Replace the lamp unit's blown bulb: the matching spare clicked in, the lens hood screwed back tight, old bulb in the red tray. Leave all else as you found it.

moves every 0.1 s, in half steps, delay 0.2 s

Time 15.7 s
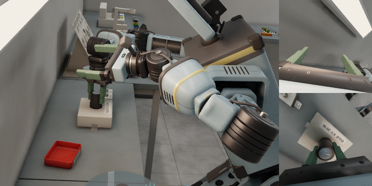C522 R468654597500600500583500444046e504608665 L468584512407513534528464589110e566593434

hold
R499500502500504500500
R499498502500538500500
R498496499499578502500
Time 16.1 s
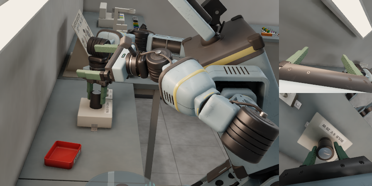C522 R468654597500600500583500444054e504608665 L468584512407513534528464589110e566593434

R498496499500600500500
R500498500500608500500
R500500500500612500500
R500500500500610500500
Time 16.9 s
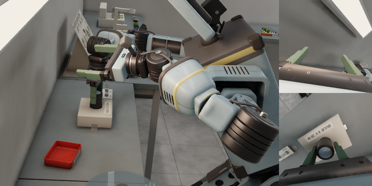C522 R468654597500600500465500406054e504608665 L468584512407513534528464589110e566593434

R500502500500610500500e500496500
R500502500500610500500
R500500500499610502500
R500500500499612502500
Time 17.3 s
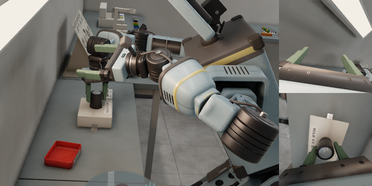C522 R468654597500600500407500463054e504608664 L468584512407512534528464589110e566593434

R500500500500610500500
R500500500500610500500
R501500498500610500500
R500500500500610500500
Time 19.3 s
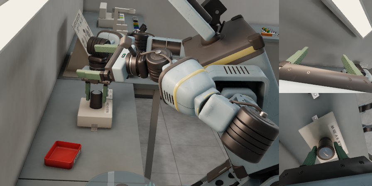C522 R468654597500600500599500484054e504611664 L468584512407513534528464589110e566593434

hold
R500500500500498500500
R500500500500466500500
R500500500500422500500
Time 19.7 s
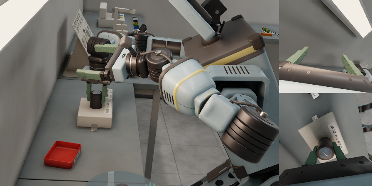C522 R468654597500600500599500483046e504611664 L468584512407512534528464589110e566593434

R500500500500398500500
R498500499500392500500
R498500499500390500500e501490504
R498498499500390500500
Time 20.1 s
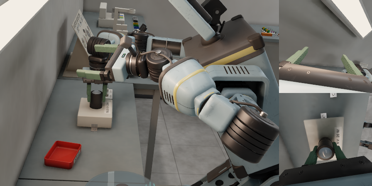C522 R468654597500600500595500532046e504611664 L468584512407512534528464589110e566593434

R498498499500390500500
R498498499500390500500
R498498499500390500500
R498498499500390500500
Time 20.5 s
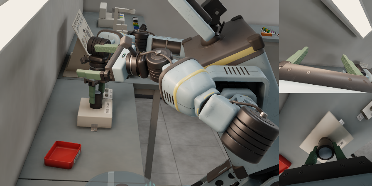C522 R468654597500600500531500595046e504609665 L468584512407512534528464589110e566593434

R498498499500390500500
R498498499500390500500
R498498499500390500500
R499498498500390500500
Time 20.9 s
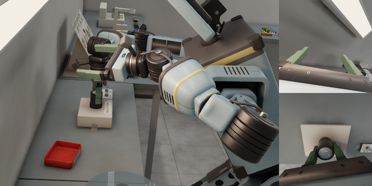C522 R468654597500600500459500591046e504609665 L468584512407512534528464589110e566593434

R499498498500390500500
R499496498500390500500
R499496498500390500500
R499496498500390500500e500490500
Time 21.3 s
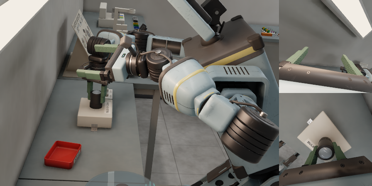C522 R468654597500600500405500531046e504609665 L468584512407513534528464589110e566593434

R499496498500390500500
R499496498500390500500
R499496498500390500500
R501496498500390500500
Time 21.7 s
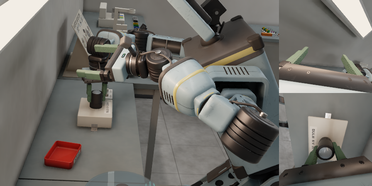C522 R468654597500600500413500451046e504608665 L468584512407513534528464589110e566593434

R501496498500390500500
R501496498500390500500
R501496498500390500500
R501496498500390500500
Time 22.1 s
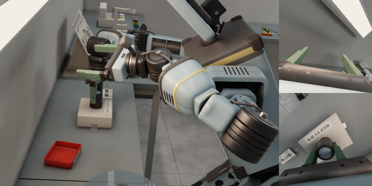C522 R468654597500600500477500403046e504608665 L468584512407513534528464589110e566593434

R501494498500390500500
R500494500500390500500e501490502
R500494500500422500500
R500494500500468500500
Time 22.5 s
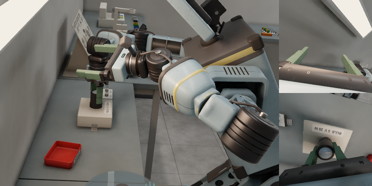C522 R468654597500600500557500418046e504609665 L468584512407513534528464589110e566593434

R500494500500494500500
hold
R500500500
hold
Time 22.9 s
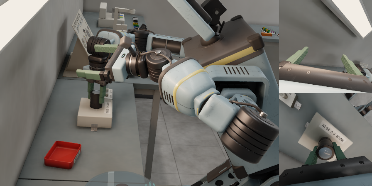C522 R468654597500600500582500442046e504608665 L468584512407513534528464589110e566593434

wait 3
R500500500500500500510
R500500500500500500508
hold
hold
R500500500500524500500
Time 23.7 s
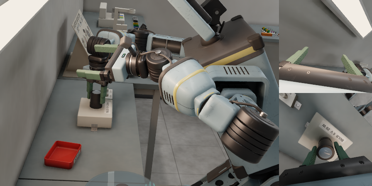C522 R468654597500600500582500442054e504608665 L468584512407513534528464589110e566593434

R500498500500570500500
R500496500500600500500
R500498500500608500500
R500500500500610500500
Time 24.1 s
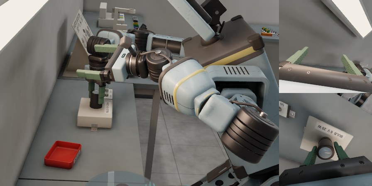C522 R468653597500600500557500418054e504608665 L468584512407513534528464589110e566593434

R500500500500610500500
R500500500500610500500
R500500500499610502500
R500500500499608502500
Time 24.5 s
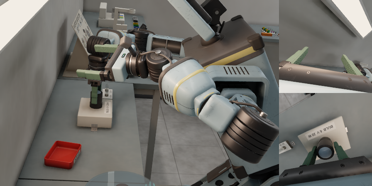C522 R468653597500600500478500402054e504608664 L468584512407513534528464589110e566593434

R500500500500610500500
R500500500500610500500e500496500
R500502500500610500500
R500500500500610500500
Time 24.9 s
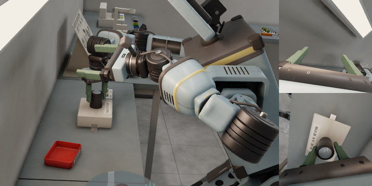C522 R468653597500600500413500450054e504609664 L468584512407513534528464589110e566593434

R500500500498610499500
R500500500499610502500
R500500500500608500500
R500500500500610500500
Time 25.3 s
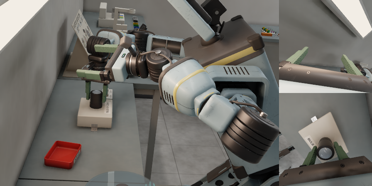C522 R468654597500600500405500531054e504609665 L468584512407513534528464589110e566593434

R500502500500610500500
R500502500500610500500e500496500
R500500500500610500500
R500500500500610500500
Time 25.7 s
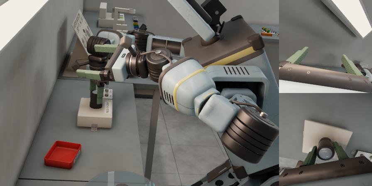C522 R468654597500600500458500591054e504609665 L468584512407512534528464589110e566593434

R500500500500610500500
R500500500500610500500
R500500500500610500500
R500502500500610500500
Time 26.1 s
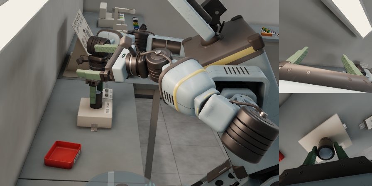C522 R468654597500600500540500592054e504609665 L468584512407513534528464589110e566593434

R500502500500610500500
R500500500500608500500
R500500500500608500500
R500500500500584500500
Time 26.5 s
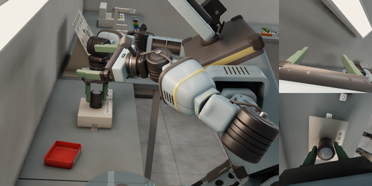C522 R468654597500600500597500523054e504610664 L468584512407513534528464589110e566593434

R500500500500542500500
hold
hold
R500500500500498500474
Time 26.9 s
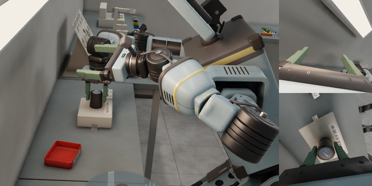C522 R468654597500600500599500484054e504611664 L468584512407513534528464589110e566593434

hold
hold
hold
R500500500500476500500
